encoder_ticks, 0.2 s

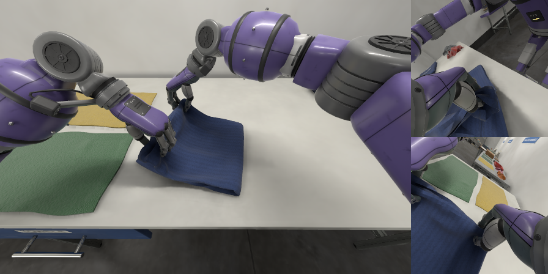R joints 132 13 -92 65 112 -60 -30, 605 78 888, -1 -3 -100, 21 98 -3, 9, tips 17 38 122, 21 63 125, 4 62 124, -12 60 122. L joints 96 50 -45 116 107 -89 -40, 422 121 889, 0 0 -100, 21 98 0, 3, tips 17 -42 122, 20 -61 125, 4 -59 124, -12 -56 122. Torso joints 277. Base. Head 0 46. Camera 205 0 1160, 70 0 -72, 0 -100 0
3546,2191,998,2789,3326,1365,1710,9,17,38,122,21,63,125,4,62,124,-12,60,122,3143,2619,1539,3365,3266,1031,1597,3,17,-42,122,20,-61,125,4,-59,124,-12,-56,122,277,0,0,2048,2047,2570

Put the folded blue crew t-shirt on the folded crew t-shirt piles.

3546,2188,991,2786,3331,1370,1707,0,17,52,117,20,52,121,4,58,123,-13,59,122,3140,2621,1539,3364,3265,1033,1593,0,17,-55,117,20,-49,121,4,-55,123,-12,-56,122,277,0,0,2048,2046,2569
